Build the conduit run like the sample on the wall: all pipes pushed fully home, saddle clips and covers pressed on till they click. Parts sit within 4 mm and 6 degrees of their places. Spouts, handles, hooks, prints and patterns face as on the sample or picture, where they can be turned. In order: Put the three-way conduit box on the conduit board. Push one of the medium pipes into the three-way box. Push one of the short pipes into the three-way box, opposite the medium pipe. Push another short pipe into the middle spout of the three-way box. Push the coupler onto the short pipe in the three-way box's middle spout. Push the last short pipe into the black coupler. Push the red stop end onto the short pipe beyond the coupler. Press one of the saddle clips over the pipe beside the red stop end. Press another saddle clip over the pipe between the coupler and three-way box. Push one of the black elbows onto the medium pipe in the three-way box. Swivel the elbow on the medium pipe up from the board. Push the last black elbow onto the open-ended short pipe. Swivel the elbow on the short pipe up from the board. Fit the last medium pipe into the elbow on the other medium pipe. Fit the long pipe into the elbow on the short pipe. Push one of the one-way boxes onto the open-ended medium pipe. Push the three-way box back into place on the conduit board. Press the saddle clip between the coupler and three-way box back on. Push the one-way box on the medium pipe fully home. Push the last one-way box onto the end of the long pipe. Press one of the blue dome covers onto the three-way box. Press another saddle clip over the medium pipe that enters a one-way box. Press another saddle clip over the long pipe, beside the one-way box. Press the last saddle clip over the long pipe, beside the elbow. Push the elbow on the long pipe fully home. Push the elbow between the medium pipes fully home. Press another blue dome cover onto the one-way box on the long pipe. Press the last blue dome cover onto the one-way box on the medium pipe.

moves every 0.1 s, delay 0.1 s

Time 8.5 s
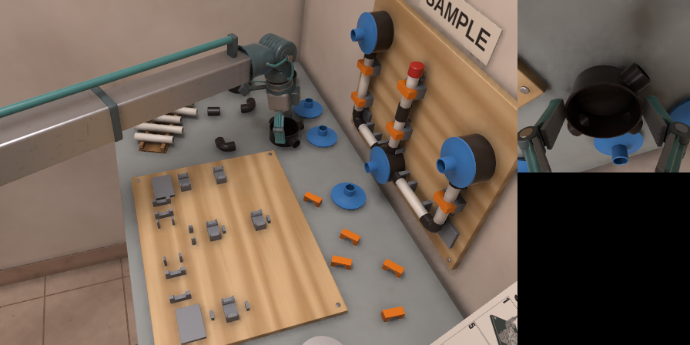C546 R523695479512599497522500598080e497637464

hold
hold
hold
R500492500
R498483498
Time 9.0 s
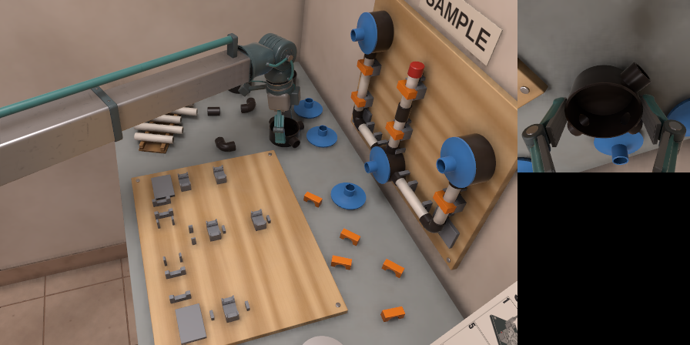C546 R523695479512599497522500598079e497637464

R492470489500501500500
R483463476500502500500
R470465459500503500500
R460473446500505500500
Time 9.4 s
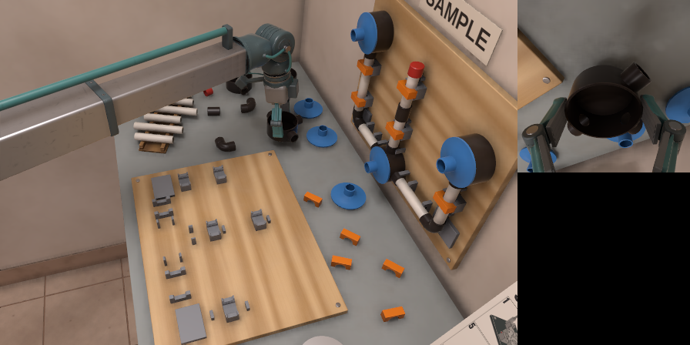C546 R521687474512599497523500597079e496630461

R453484438500505500500
R450492434500506501500
R450497432500506501500
R450499431500506501500
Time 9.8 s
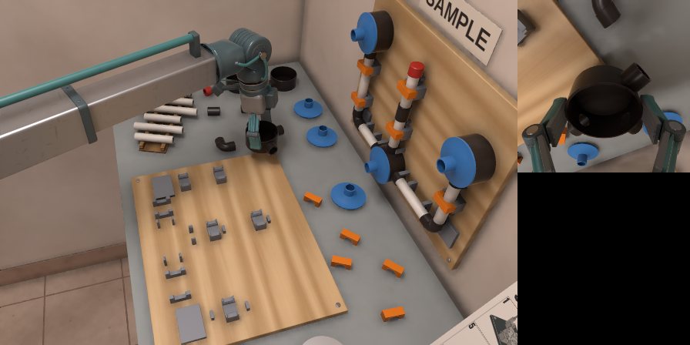C546 R506681455512599497529500596079e482624443

R450500431500506500500
R450500432500506500500
R450500432499506500500
R450500432499506500500
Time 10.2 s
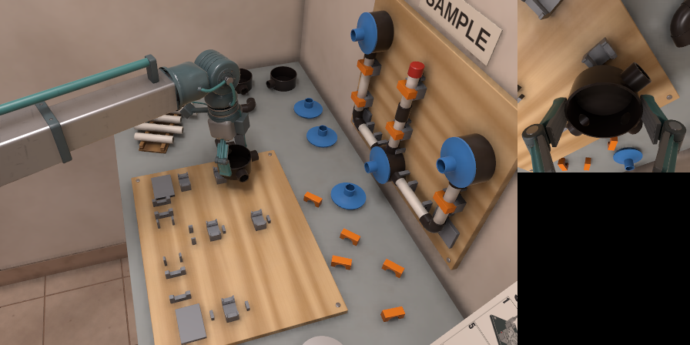C546 R491681432512599497535499594079e466624422

R449500432499506501500
R449500432500506500500
R450501432500506501500
R452503435500506500500
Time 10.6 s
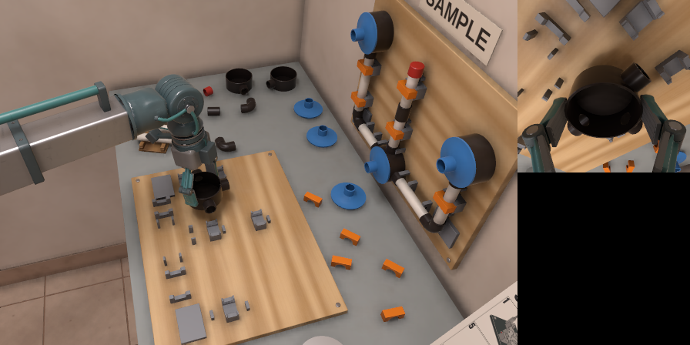C546 R475681410511599495541499591079e450624401

R458507443499505500500
R466511454499504500500
R478514471
R489515485
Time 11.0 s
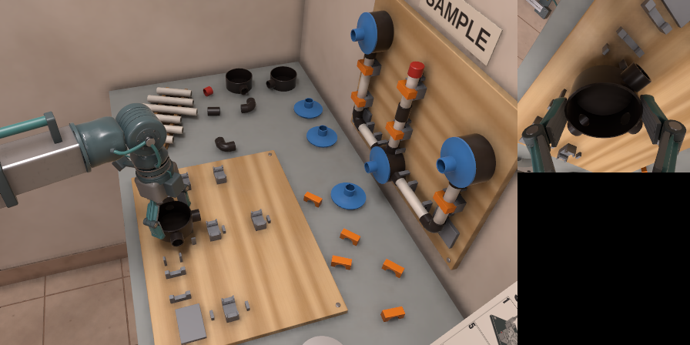C546 R462683392511599495546500589079e436625383

R496512495
hold
hold
hold
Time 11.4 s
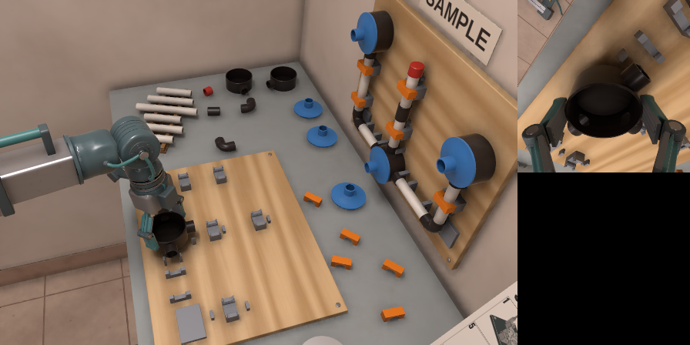C546 R461687390511599494546500589079e433629380

hold
R500501500500501500500
R500503501
R500506501
R500508501
R500509500
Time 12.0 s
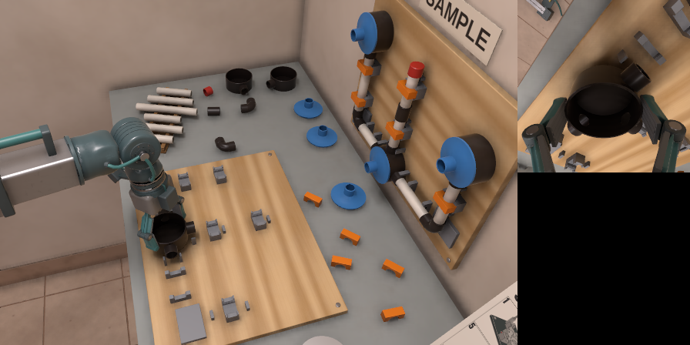C546 R461688390511599494547500588079e433629380

R500509500
R500508500
R500507500
R500505500
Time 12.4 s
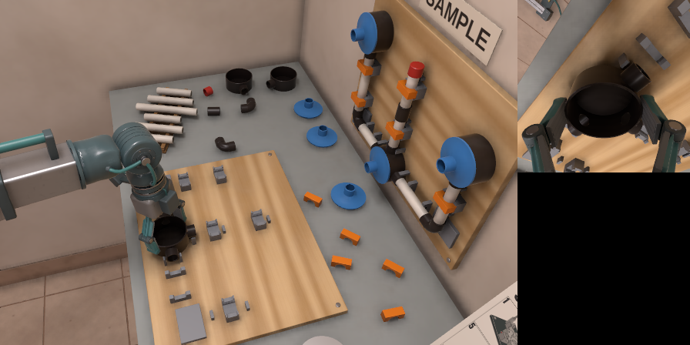C546 R461691390511599494547500588079e433632380

R500503500500500500513
hold
hold
hold
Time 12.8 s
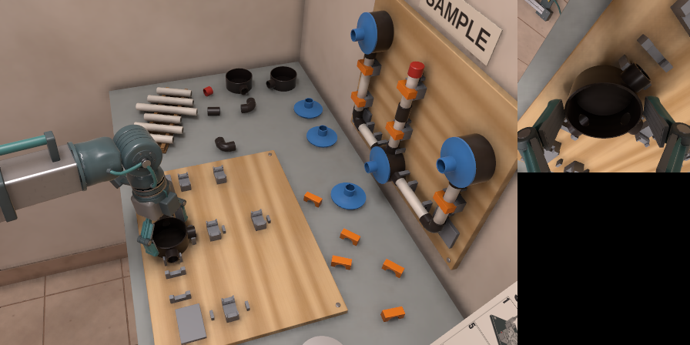C546 R461692390511599494547500588092e433633380

R500498500
R500492500
R500485500
R500478501
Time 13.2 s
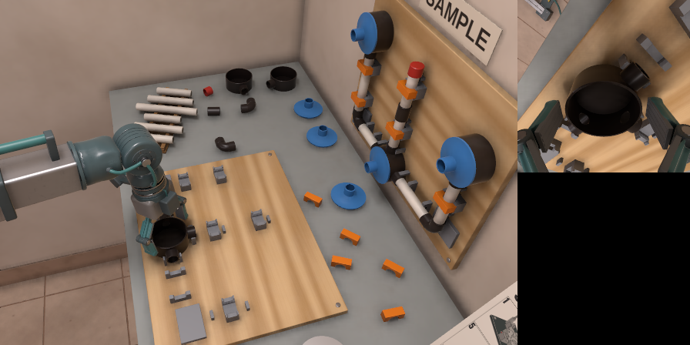C546 R461691390511599494547500588092e433632380

R500475506500499500500
R499477520500498501500
R498482537501496502460
R497489556501493502460
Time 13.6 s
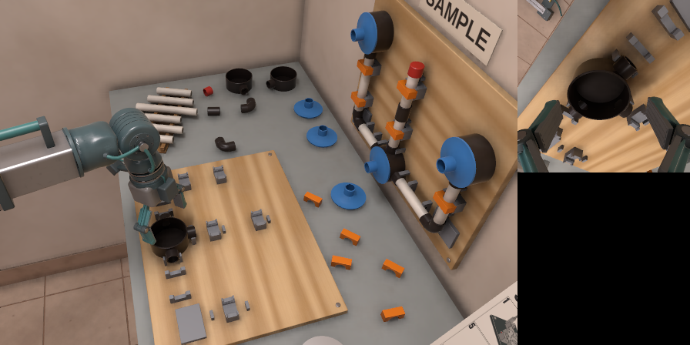C546 R460683393511599494546500589092e433626382

R496493570501491503460
R495496579501490503460
R495499583501490503460
R494500583501490503468
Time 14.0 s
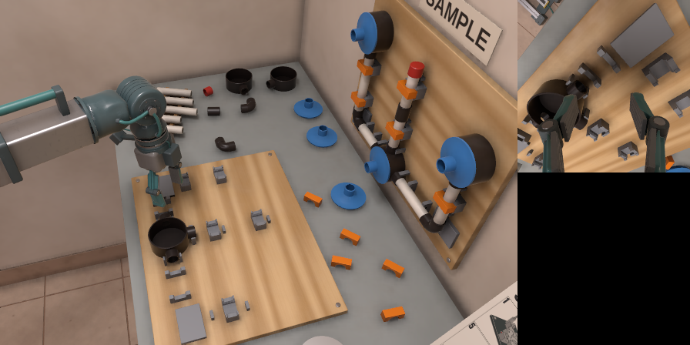C546 R459681415508600496538501593053e434623399

R494500583501490504500
R494500583501490504500
R495500583502490504500
R494502583502490503500
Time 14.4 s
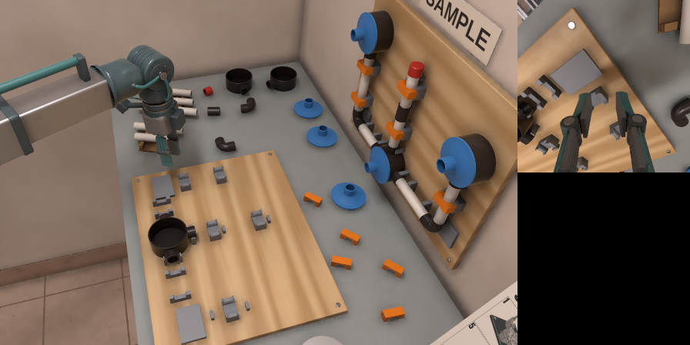C546 R456681441505600497527502596028e436623422

R495504581502490503500
R495508577502491503500
R495513569502492503500
R496517551501494502500
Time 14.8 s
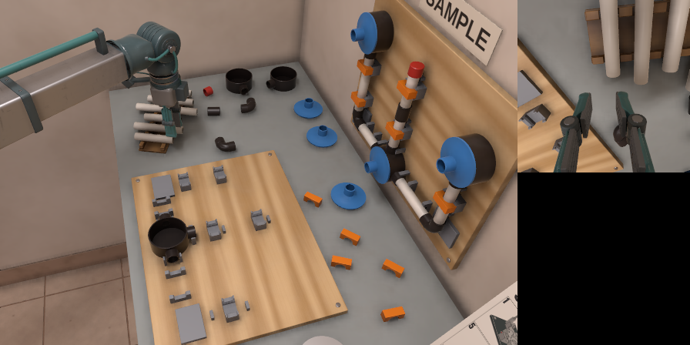C546 R454682467501600499517501599028e437624446

R498518532501496501500
R499513515
hold
hold
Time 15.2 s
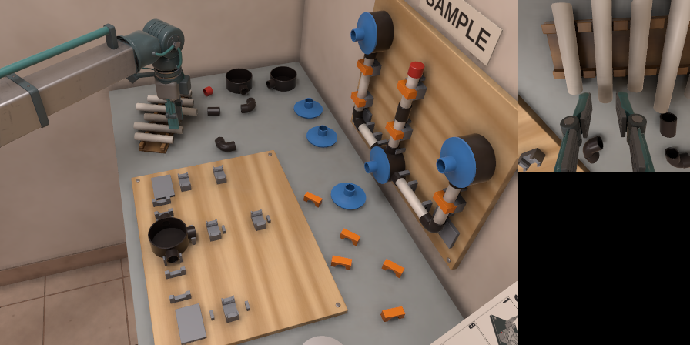C546 R453687478500600500512500599028e438629458

hold
R500500500
hold
R500504500
R500512500
R500518500
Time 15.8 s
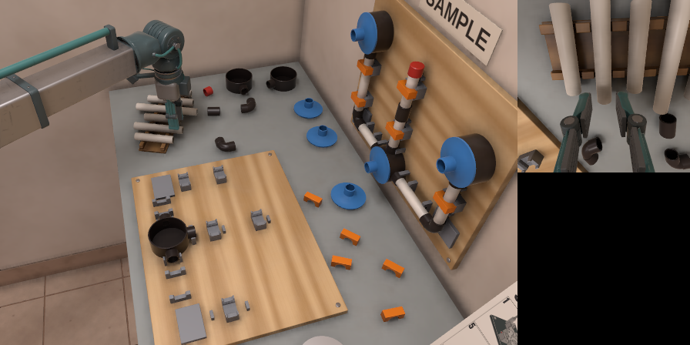C546 R453688478500600500512500599028e438629458

R500521500
R500517500
hold
hold
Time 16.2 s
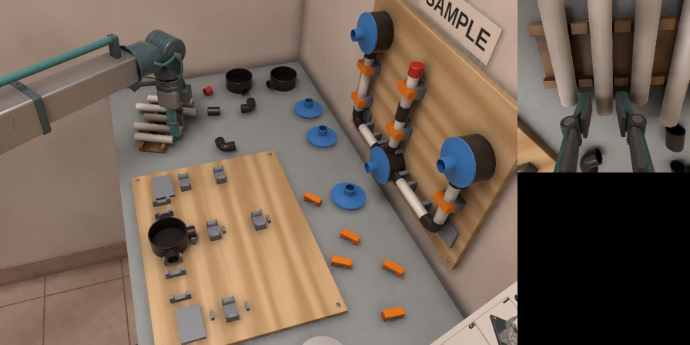C546 R453694478500600500512500599028e438635458

hold
R500500500500500500480
hold
hold
hold
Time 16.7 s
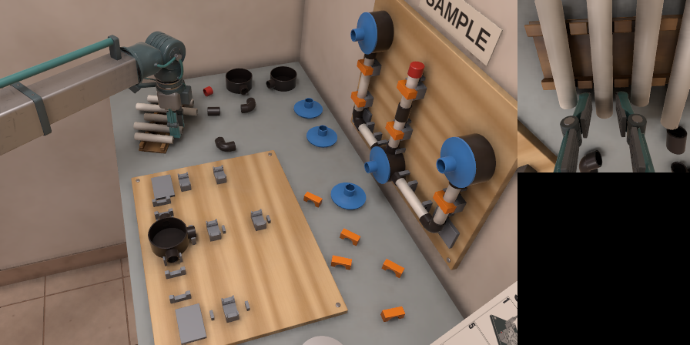C546 R453695478500600500512500599028e438636458

hold
hold
hold
hold
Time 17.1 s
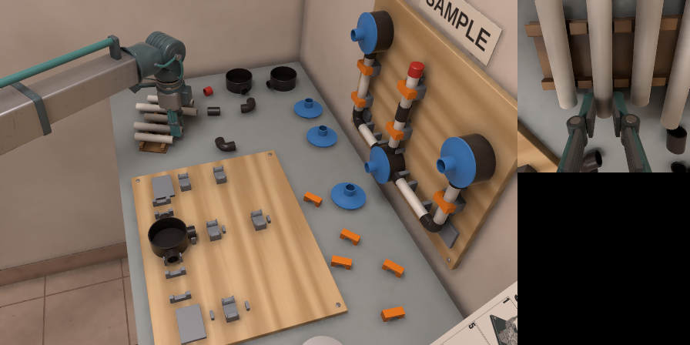C546 R453695478500600500512500599018e438636458

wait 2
R500493500
R501484498
R502473488500503500500
R504466474500506500500
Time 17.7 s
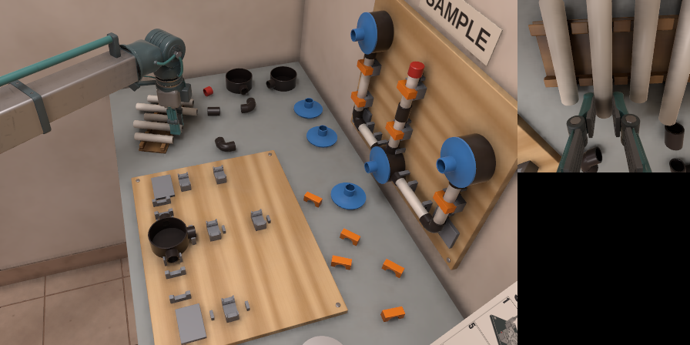C546 R453692478500600500512500599018e438634458

R506468453500512500500
R508476436500516500500
R510485424500519500500
R511492418500521500500
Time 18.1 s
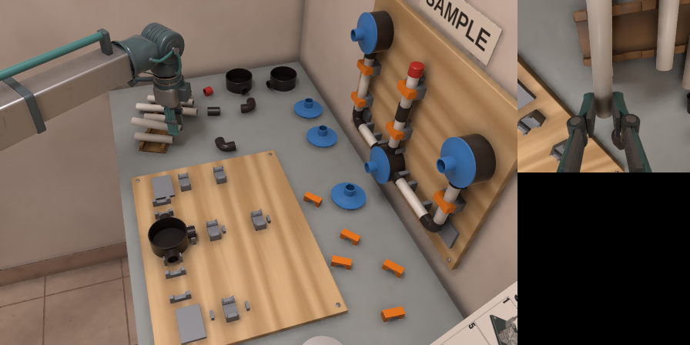C546 R456683463500600500525500597018e439625447

R511497416499521500500
R511499416499521500500
R511500416499521500500
R511500416500521500500
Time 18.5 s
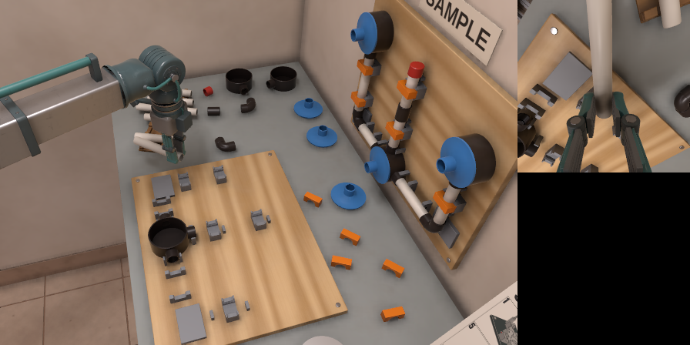C546 R460681436500600500546500589018e441624423

R511500416500522500500
R511500416500521500500
R511500416499521500500
R512500416499521500500
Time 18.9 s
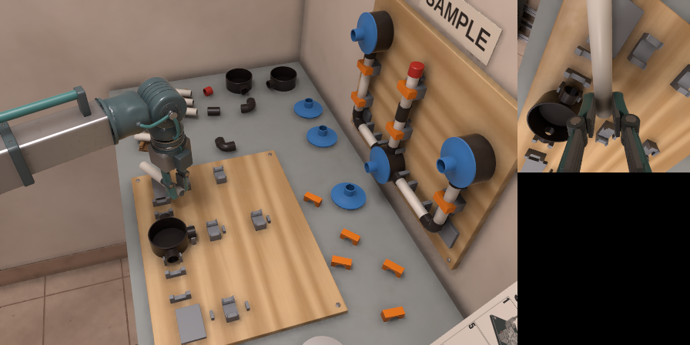C546 R464681409500600501566499575018e443624398

R512500415499521500500
R512500416499522500500
R511501416500521500500
R511501416500521500500
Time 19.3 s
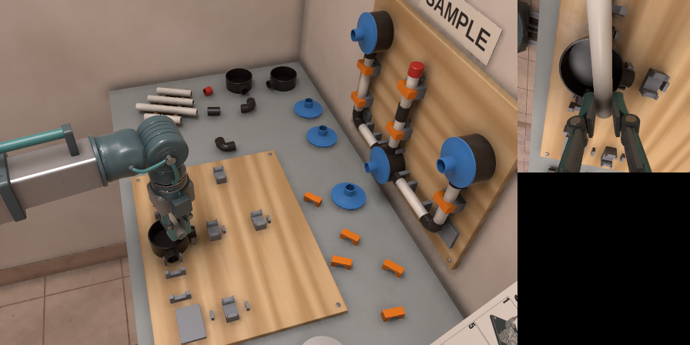C546 R468681383500600500582500557018e446623374

R511503418500521500500
R510504422499520500500
R508508436499516500500
R506512452499512500500
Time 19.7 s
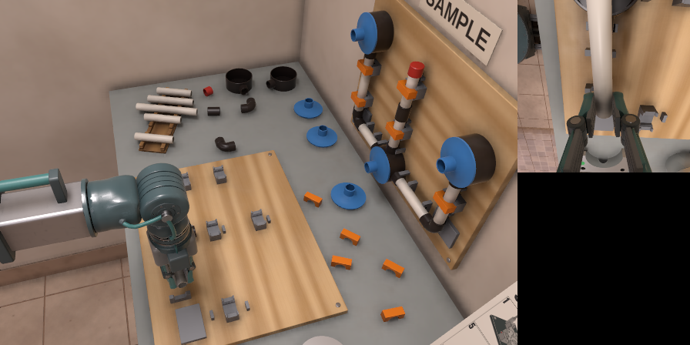C546 R472682357500600501593500537018e448624352

R504516472
R502518487
R501515496
hold
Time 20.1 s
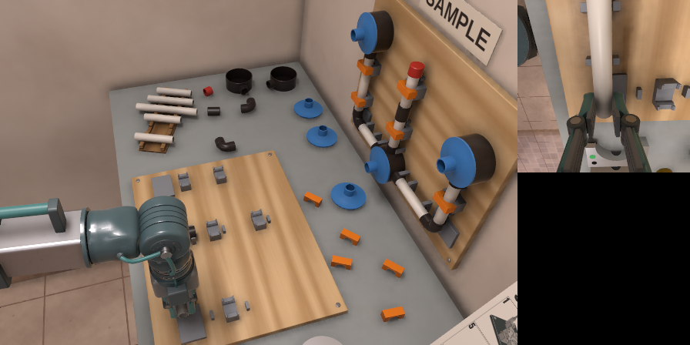C546 R474687347500600500595500530018e450628342

hold
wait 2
R500502501
R500505502
R500508502499500499500
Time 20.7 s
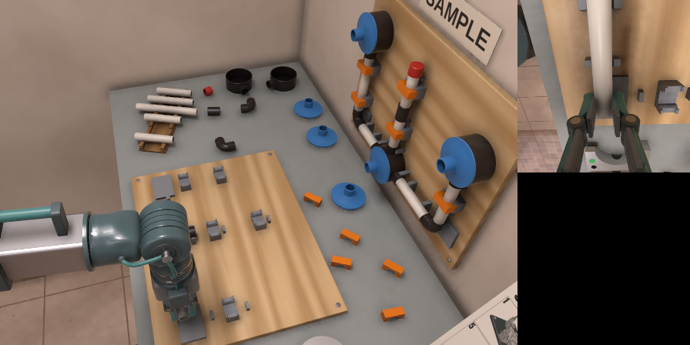C546 R474689347500600500595500530018e450630341

R500509501
R500508501
R500506501
R499503503
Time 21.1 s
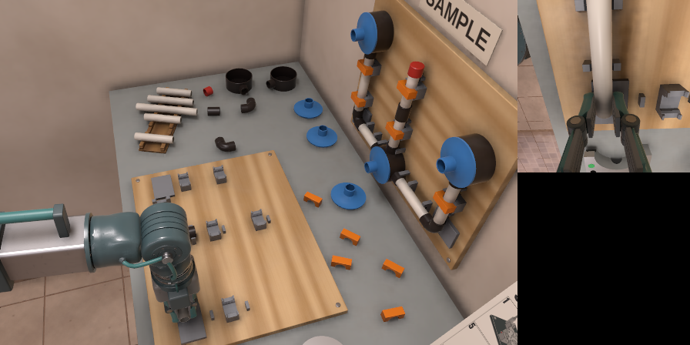C546 R474691347501600499595499530018e449632342

R499501504
R499501505
R499500506
R498500507
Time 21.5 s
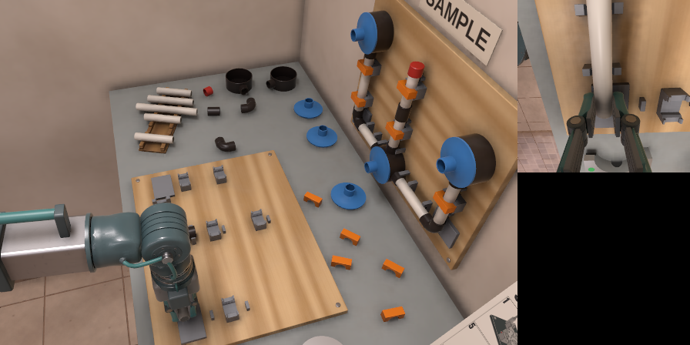C546 R474692349501600500595499530018e449632343

R498500507
R498501507
R499501505
hold
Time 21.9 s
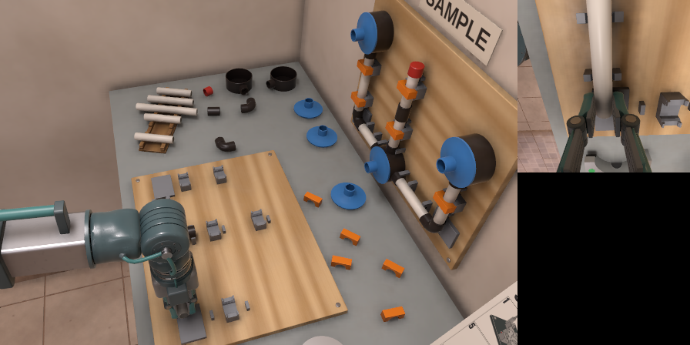C546 R473692350501600499595500530018e449632345

hold
R498501508
R497501512
R496501515
R496501515
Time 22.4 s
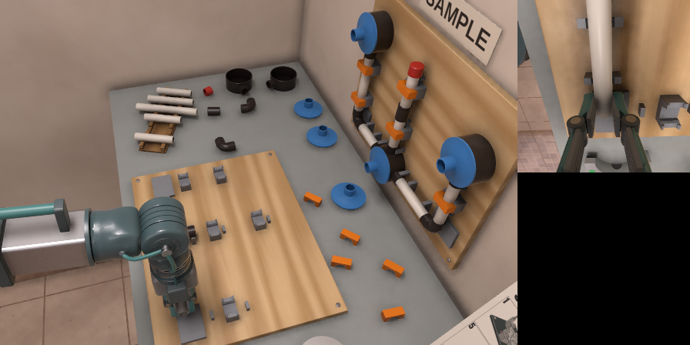C546 R473692351501600499595500530018e448632345

R497501513
hold
hold
R499500504
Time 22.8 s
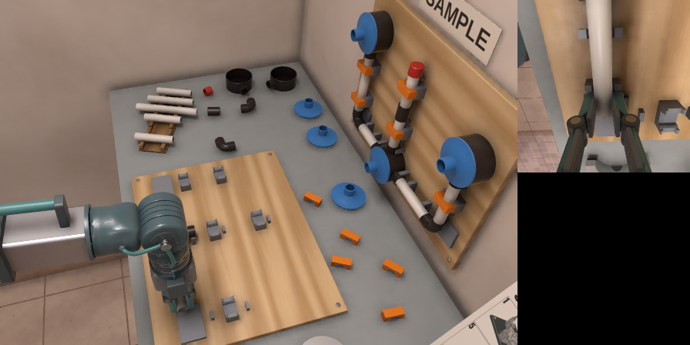C546 R472692353501600498595499530018e448632347

R500500502
R500500500
R501500498501500501510
hold
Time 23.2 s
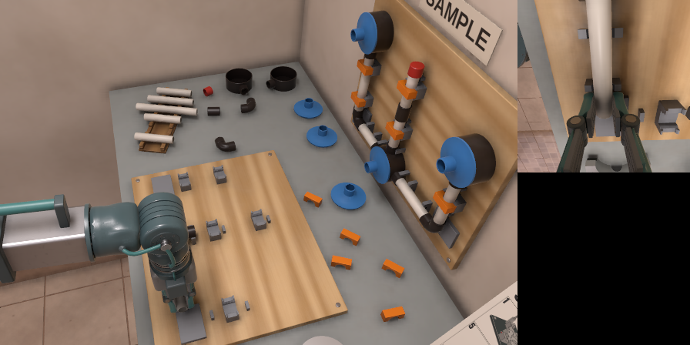C546 R472692353501600498595500530018e448632347

R501500499501500500500
hold
R500499500
R500492500
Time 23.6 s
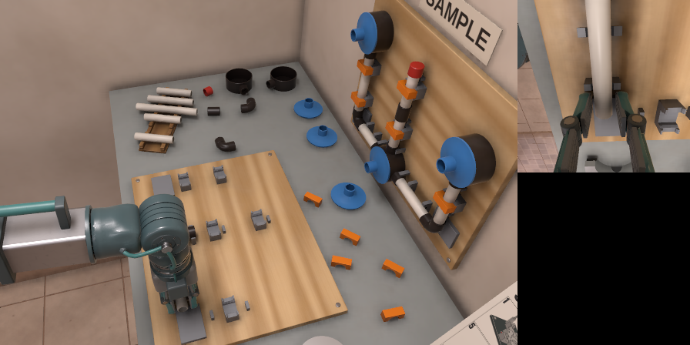C546 R472692352501600499595499530028e448632346

R500484500
R498478504500499500500
R495477511500497500500
R490481529500492500500
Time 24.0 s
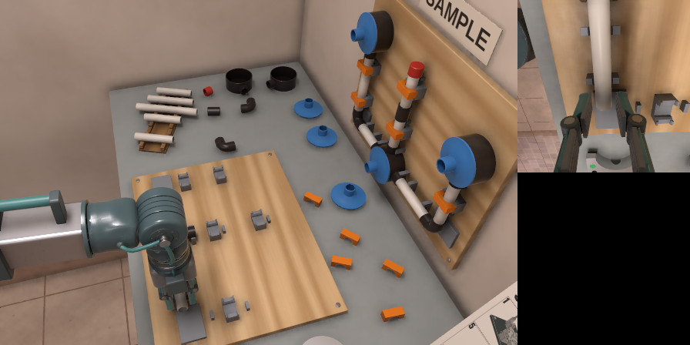C546 R472687353501600499595499530028e448629346

R483486547500487501500
R477492565500482501500
R473495576500479500500
R472497581500478500500
